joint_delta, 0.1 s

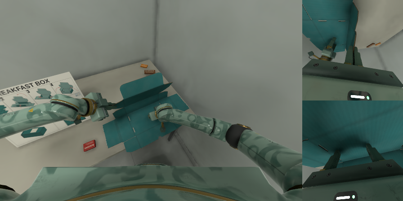R joints 41 22 -74 99 43 -85 77, 440 -28 18, 44 18 -88, -37 93 1, 80. L joints 45 68 -63 139 56 -65 23, 397 189 185, 52 -38 -76, 83 42 36, 2. Torso joints 365. Base. Head 0 54. Camera 127 1 611, 58 0 -81, 0 -100 0

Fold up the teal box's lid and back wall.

R496502499480504533488501 L538499499462638517448498 T499 B500500500
